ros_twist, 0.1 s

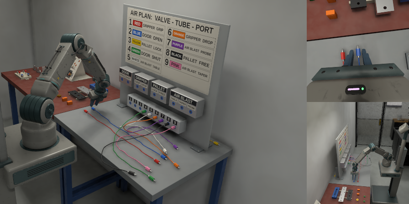R 570 324 894, 3 49 -87, 100 -7 -1, 26. Base. Camera -425 -1118 1686, 67 62 -40, 70 -71 8

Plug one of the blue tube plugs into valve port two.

twist: {linear: {x: 0.002, y: -0.004, z: -0.067}, angular: {x: 0.00, y: 0.00, z: 0.00}}
gripper: {position: 0.026}
cmd_vel: {linear: {x: 0.000, y: 0.000}, angular: {z: 0.00}}
